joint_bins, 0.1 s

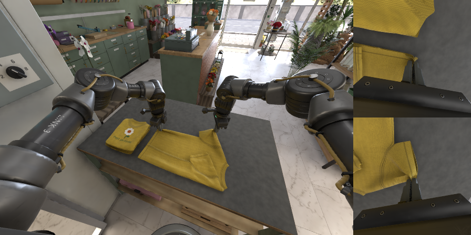R joints 98 12 -120 69 -65 14 -125, 635 -173 859, 5 -2 -100, 100 7 5, 2. L joints 95 9 -124 64 -59 16 42, 643 157 824, 6 -2 -100, 95 -30 6, 4. Torso joints 702. Base. Camera 133 8 1403, 73 7 -68, 10 -100 0

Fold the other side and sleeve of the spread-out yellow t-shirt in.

130 130 131 136 125 124 137 9 129 131 129 134 129 124 130 11 128 128 128 128
